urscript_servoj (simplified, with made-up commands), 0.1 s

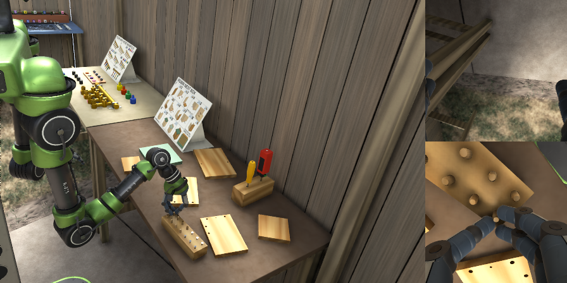R joints -8 -1 122 -30 -93 -140, 475 -218 908, 0 -1 -100, -75 66 0, 1, tips 0 -10 146, 12 10 147, -12 6 147. L joints 49 -12 107 -27 -107 -44, 255 488 743, 20 21 -96, -97 -7 -22, 126, tips 0 75 145, 12 -74 147, -12 -74 147. Torso joints 618. Base. Camera -60 -1081 1781, 54 69 -48, 82 -57 11
right: servoj([-0.1473, -0.0125, 2.1362, -0.5162, -1.6153, -2.4402])
right: rq_move(254)
right: set_thumb([0.000, -0.010, 0.146])
right: set_index([0.012, 0.010, 0.147])
right: set_middle([-0.012, 0.006, 0.147])
left: servoj([0.8469, -0.2166, 1.8607, -0.4687, -1.8651, -0.7753])
left: rq_move(0)
left: set_thumb([0.000, 0.075, 0.145])
left: set_index([0.012, -0.074, 0.147])
left: set_middle([-0.012, -0.074, 0.147])
set_torso([0.618])
set_base([0.000, 0.000, 0.0000])

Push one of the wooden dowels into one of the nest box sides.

right: set_thumb([0.000, -0.008, 0.145])
right: set_index([0.012, 0.008, 0.146])
right: set_middle([-0.012, 0.008, 0.147])
left: servoj([0.8461, -0.2165, 1.8605, -0.4697, -1.8654, -0.7747])
